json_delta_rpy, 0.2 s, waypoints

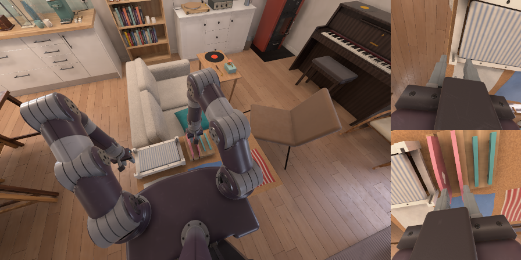R 394 -137 170, -1 0 -100, 0 -100 0, 30. L 365 276 177, -1 -1 -100, 0 -100 1, 37. Base. Camera 9 -20 947, 50 -16 -85, -30 -95 0

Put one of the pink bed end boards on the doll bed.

{"right": {"position": {"x": 8.1, "y": 20.9, "z": -2.8}, "rotation": {"roll": 0.0, "pitch": -0.1, "yaw": 0.0}}, "left": {"position": {"x": -0.1, "y": 0.2, "z": -0.1}}, "base": {"forward": 0.0, "left": 0.2, "turn_left": 0.0}}
